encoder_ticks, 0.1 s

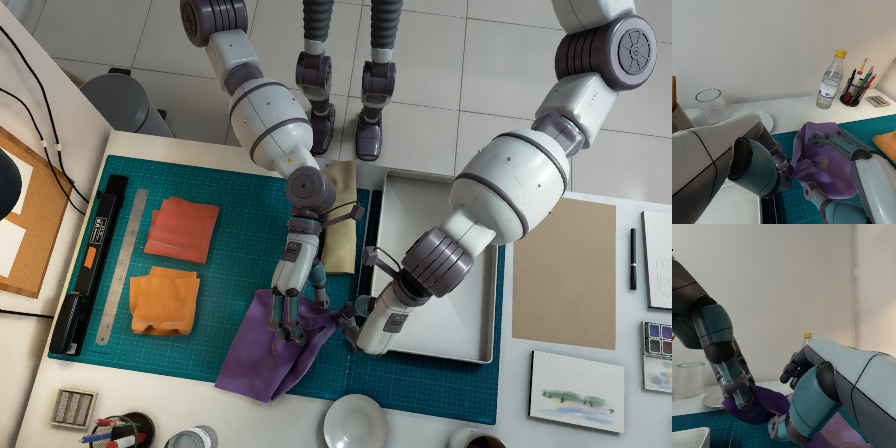R joints 38 10 -41 82 -51 -42 108, 836 22 79, 72 29 -63, 69 -46 56, 56, tips 22 20 153, 30 96 155, 6 96 155. L joints 67 34 -61 78 60 -52 51, 821 89 102, -16 -50 -85, -98 -3 21, 0, tips 20 -49 154, 30 -64 155, 6 -63 155. Torso joints 527. Base. Camera 924 78 1038, -29 -3 -96, -14 99 1
2477,2160,1581,2979,1465,1566,3277,56,22,20,153,30,96,155,6,96,155,2805,2433,1360,2940,2730,1461,2624,0,20,-49,154,30,-64,155,6,-63,155,527,0,0,2048

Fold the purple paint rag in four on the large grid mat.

2477,2167,1582,2995,1482,1559,3258,53,22,20,153,30,95,155,6,96,155,2805,2433,1359,2940,2730,1460,2624,0,23,-66,148,29,-50,151,6,-57,153,527,0,0,2048
